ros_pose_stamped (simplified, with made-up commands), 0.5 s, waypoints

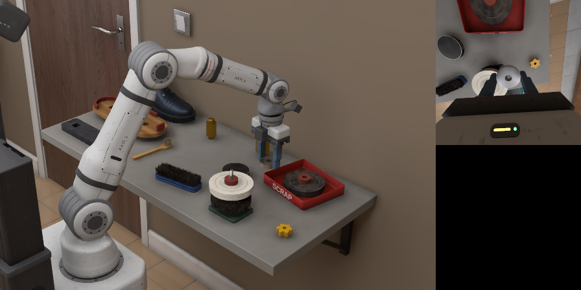R 585 -142 182, 0 0 -100, -13 -99 0, 51. Base. Camera -727 -1241 1169, 62 62 -48, 71 -71 1
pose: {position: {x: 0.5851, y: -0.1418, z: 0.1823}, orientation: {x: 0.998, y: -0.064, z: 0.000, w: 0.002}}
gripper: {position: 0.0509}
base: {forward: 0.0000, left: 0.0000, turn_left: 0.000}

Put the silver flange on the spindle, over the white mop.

pose: {position: {x: 0.5241, y: -0.0668, z: 0.1791}, orientation: {x: 0.998, y: -0.064, z: -0.001, w: 0.001}}
gripper: {position: 0.0410}
